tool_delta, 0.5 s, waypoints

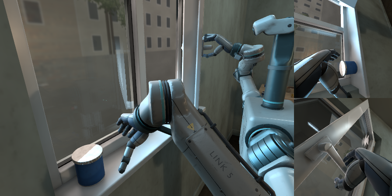R 274 15 847, -76 35 54, -29 -94 19, 51, tips 15 15 122, 21 80 123, 3 80 123, -13 80 119, -28 82 106. L -71 262 378, -56 83 -3, 6 0 -100, 93, tips 12 27 114, 21 -120 108, 4 -122 112, -12 -122 109, -29 -116 87. Camera 448, -1 29 96, 100 4 0

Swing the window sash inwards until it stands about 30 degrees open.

R485502449500500500499t500500500i500500500m501500500r500501500l500500500 L500500500t503501499i500499499m500500500r500500500l500500500
